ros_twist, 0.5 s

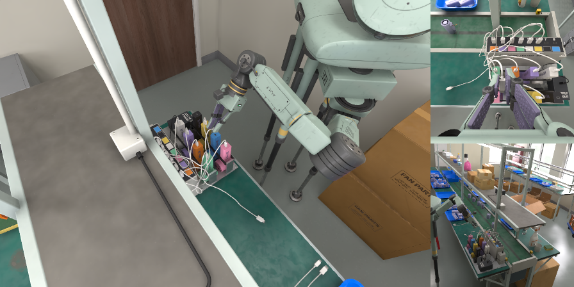R 317 -470 302, 37 -43 -82, -76 -65 0, 11. Base. Camera 831 -431 928, -57 -4 -82, -8 100 0

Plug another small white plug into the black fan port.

twist: {linear: {x: -0.194, y: -0.137, z: -0.031}, angular: {x: -0.18, y: -0.16, z: 0.00}}
gripper: {position: 0.000}
cmd_vel: {linear: {x: 0.000, y: 0.000}, angular: {z: 0.000}}
